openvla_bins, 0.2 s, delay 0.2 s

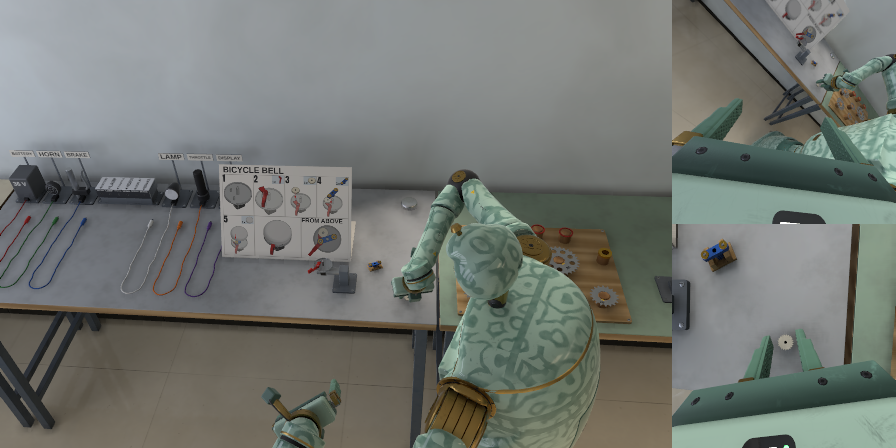R 213 206 1846, -2 36 93, 99 -13 7, 33. L -53 359 1276, 5 -11 99, 85 -52 -10, 110. Base. Camera 1433, -5 -74 -67

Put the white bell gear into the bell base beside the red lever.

127 131 130 128 128 128 76 128 128 128 128 128 128 255 128 128 128
